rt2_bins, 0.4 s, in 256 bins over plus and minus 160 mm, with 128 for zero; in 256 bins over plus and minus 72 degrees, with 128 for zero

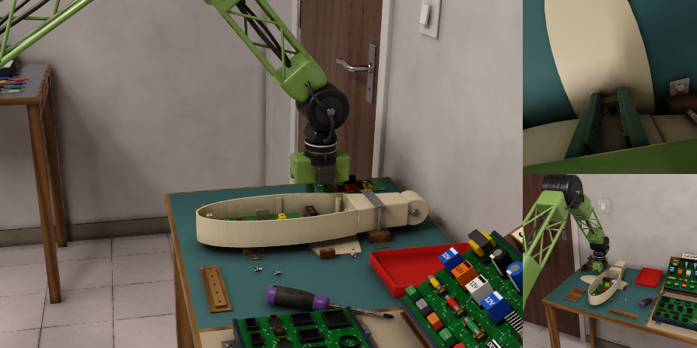R 951 36 805, 0 0 -100, 100 1 0, 23. Base. Camera 583 -1248 1414, 18 92 -36, 98 -19 0

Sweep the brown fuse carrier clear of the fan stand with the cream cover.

0 128 142 128 128 128 128 255 128 128 128
